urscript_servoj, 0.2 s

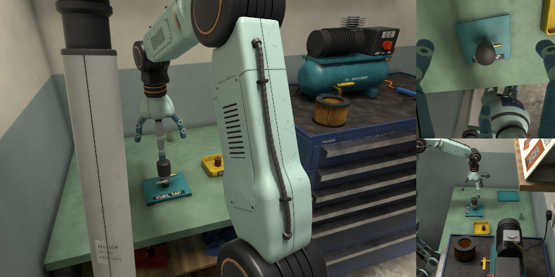R joints -38 11 96 -8 65 144, 368 275 175, 0 0 -100, -23 -97 0, 142, tips 0 -80 147, 68 39 147, -67 40 147. Torso joints 155. Base. Camera -293 58 557, 87 10 -48, 11 -99 -1
servoj([-0.6614, 0.1838, 1.6718, -0.1339, 1.1305, 2.5085])
rq_move(0)
set_thumb([0.000, -0.080, 0.147])
set_index([0.068, 0.039, 0.147])
set_middle([-0.067, 0.040, 0.147])
set_torso([0.155])
set_base([0.000, 0.000, 0.0000])

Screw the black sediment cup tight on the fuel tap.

servoj([-0.6674, 0.1678, 1.6264, -0.1308, 1.1959, 2.5058])
rq_move(1)
set_thumb([0.000, -0.082, 0.147])
set_index([0.071, 0.041, 0.147])
set_middle([-0.071, 0.041, 0.147])
